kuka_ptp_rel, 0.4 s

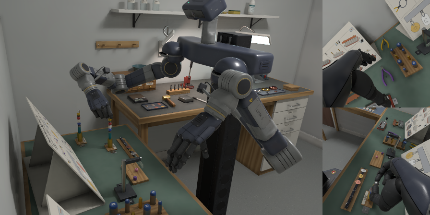R joints 33 68 -59 76 103 -103 -35, 438 -99 152, -41 1 -91, 3 100 0, 2, tips 18 34 106, 19 57 108, 7 44 68, -10 41 60, -21 40 54. L joints 87 68 -44 110 74 -103 6, 383 421 232, 0 0 -100, -100 0 0, 96, tips 15 12 123, 21 -106 124, 4 -106 125, -13 -107 122, -28 -104 102. Torso joints 536. Base. Camera 753 922 617, -45 -82 -36, -88 47 5

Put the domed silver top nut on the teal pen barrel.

R: PTP_REL {A1 0.08, A2 -0.50, A3 -0.23, A4 -0.18, A5 -0.44, A6 0.16, A7 -0.55}
R: GRIP(0.1)
L: PTP_REL {A1 -0.05, A2 0.02, A3 -0.03, A4 -0.03, A5 -0.03, A6 0.02, A7 0.02}
